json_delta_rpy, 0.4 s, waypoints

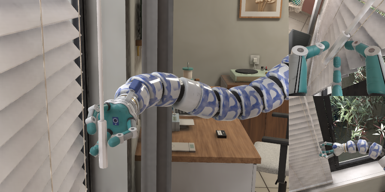R 174 779 1216, -52 84 -17, 85 53 0, 37, tips 0 -27 146, 23 14 146, -23 14 146. Camera -455 1220 1503, 72 -65 -25, -67 -75 0

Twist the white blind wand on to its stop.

{"arm": {"position": {"x": -0.1, "y": -0.6, "z": 0.6}, "rotation": {"roll": -0.3, "pitch": 0.0, "yaw": 0.7}, "grip": 0.22, "thumb": {"thumb_x": 0.0, "thumb_y": 4.0, "thumb_z": 0.0}, "index": {"index_x": -4.0, "index_y": -2.0, "index_z": 0.0}, "middle": {"middle_x": 3.0, "middle_y": -3.0, "middle_z": 0.0}}}
